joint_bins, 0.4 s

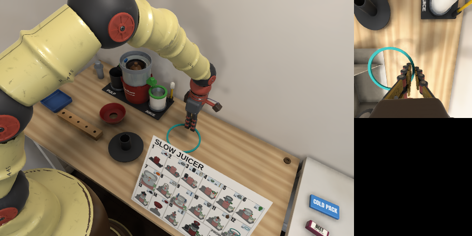R joints 27 25 32 81 0 42 -110, 585 -276 156, 1 0 -100, 99 -12 1, 9. Torso joints 252. Base. Camera 8 -369 904, 61 17 -78, 37 -92 9

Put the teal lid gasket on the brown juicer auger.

128 108 114 130 128 160 129 1 128 128 128 128
